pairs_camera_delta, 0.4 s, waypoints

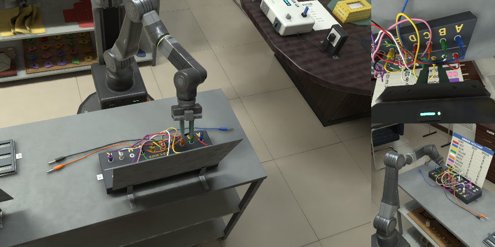R 5 45 1355, 1 92 38, 97 -10 22, 23. Base. Camera 1232, 12 -60 -79

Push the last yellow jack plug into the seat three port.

position x=-50 y=-47 z=-14 rotation rx=+12.4 ry=-10.8 rz=-7.8 | base forward=+0 left=+0 turn_left=+0.0
